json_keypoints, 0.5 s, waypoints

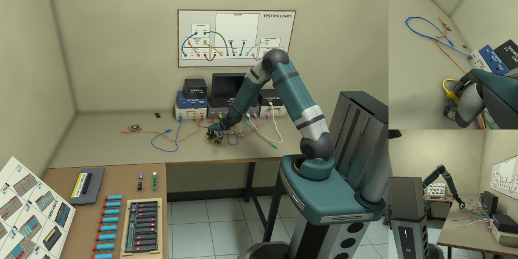R 337 -462 820, -5 -7 -100, 59 -81 3, 4, tips 18 33 107, 18 58 109, 6 45 63. Base. Camera 599 764 1633, -10 -85 -51, -99 11 2
{"arm": {"points": [343.1, -453.3, 939.2, 329.7, -452.5, 819.4, 343.6, -471.6, 820.0], "thumb": [18.3, 32.8, 106.8], "index": [18.5, 58.2, 108.7], "middle": [6.4, 44.7, 63.3]}, "base": [0.0, 0.0, 0.000]}

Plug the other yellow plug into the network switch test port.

{"arm": {"points": [352.8, -436.1, 934.4, 327.5, -457.9, 818.7, 342.9, -470.9, 819.6], "thumb": [18.3, 39.8, 103.8], "index": [20.0, 49.7, 104.2], "middle": [6.4, 44.5, 64.0]}, "base": [-0.1, 0.0, -0.001]}
